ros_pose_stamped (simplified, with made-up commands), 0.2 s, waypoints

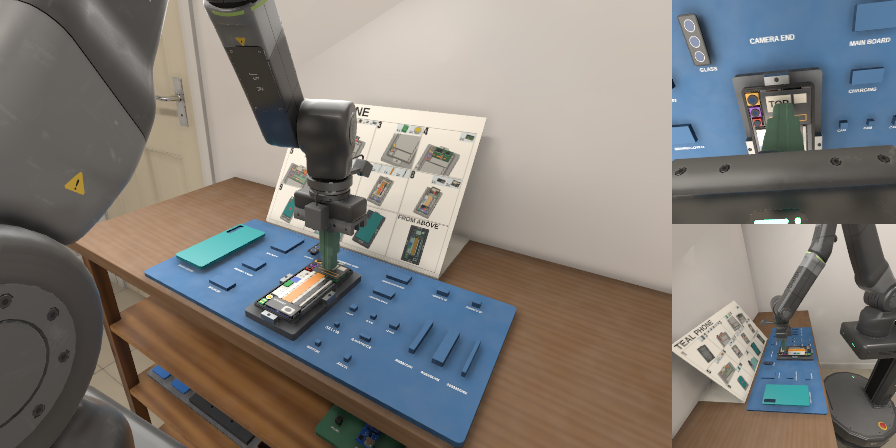R 529 48 50, 0 0 -100, -11 -99 0, 0. Camera 44 -223 384, 80 43 -43, 48 -88 1
pose: {position: {x: 0.5291, y: 0.0477, z: 0.0503}, orientation: {x: -0.999, y: 0.053, z: 0.000, w: 0.000}}
gripper: {position: 0.0000}

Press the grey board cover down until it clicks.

pose: {position: {x: 0.5280, y: 0.0772, z: 0.0532}, orientation: {x: -0.999, y: 0.053, z: 0.001, w: 0.000}}
gripper: {position: 0.0400}
